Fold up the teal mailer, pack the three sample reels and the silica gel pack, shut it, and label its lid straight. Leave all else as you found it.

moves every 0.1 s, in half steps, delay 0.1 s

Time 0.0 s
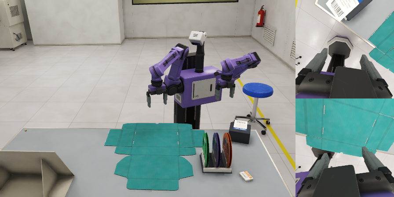C525 R509686621500600500406500466094e552623693 L617688641500600500406500466094e676643700

hold
R500494500 L500494500
R500480500e500482500 L500480500e500482500
R500462500e500464500 L500462500e500464500
R500448500e500448500 L500448500e500448500
R502448501e500444500 L499448502e501444498
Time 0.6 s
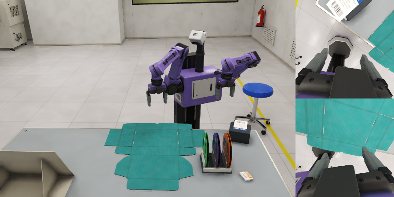C525 R509684621500600500406500466094e552621693 L617685641500600500406500466094e676641700

R500458500e500454500 L500458500e501454498
R500476500 L500476500
hold
hold
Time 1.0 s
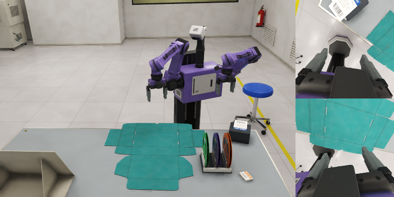C525 R509677621500600500406500466094e552613693 L617678641500600500406500466094e676633700

hold
B500500501
B499500505
B497500513
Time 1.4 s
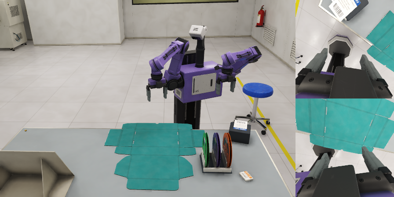C525 R509676621500600500406500466094e552613693 L617677641500600500406500466094e676633700

B495500522
L503498503 B493500531
R503498503 B491500539
B489500546
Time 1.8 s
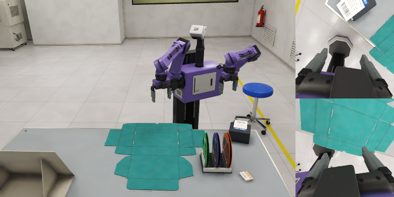C525 R518676618500600500409500459094e554613693 L624677646500600500409500459094e678633707

R503498500 B488499553
B487499559
L502500501 B485499565
B484499569
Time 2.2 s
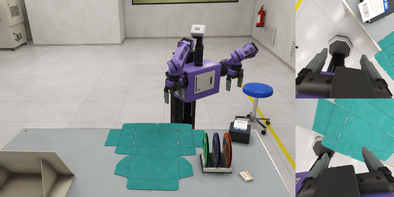C525 R537676613500600500417500445094e561613693 L637677658500600500417500445094e680633726

B483499574
R502500501 B482499578
B481499581
B481498583
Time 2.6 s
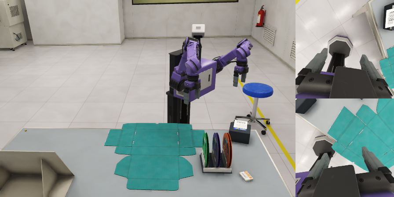C525 R564676612500600500431500428094e569613695 L651677678500600500431500428094e679633753

L500498503 B481498584
B481498583
B481498582
B482498581
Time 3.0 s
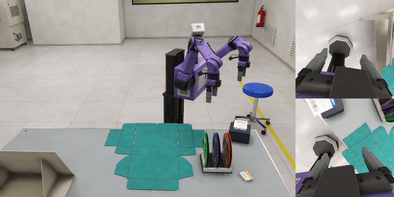C525 R594676618500600500451500413094e578613699 L662677704500600500451500413094e669633783

B482498578
B483498575
L498500499 B484499571
B485499566
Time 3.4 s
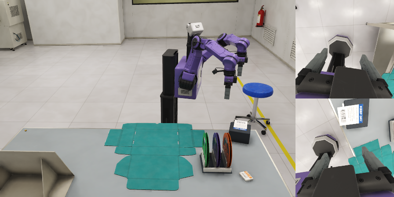C525 R620676630500600500473500404094e585613705 L666677729500600500473500404094e654633809

R498500499 B486499561
B487499555
B489499548
R498500499 B491499541
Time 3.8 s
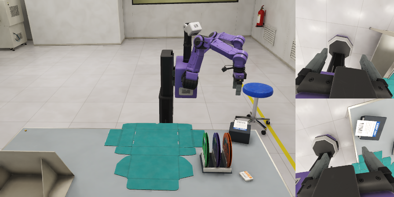C525 R636676642500600500490500400094e590613711 L664677748500600500490500400094e638633825

B492499534
B494499526
R498500499 L500500497 B496499517
R497500497 B498499509
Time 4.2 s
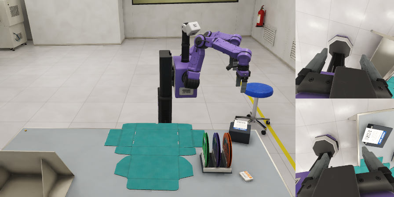C525 R644676650500600500499500400094e591613715 L662677758500600500500500400094e628633833

B496499499
B488500488
B476500474
L491496498 B464501459
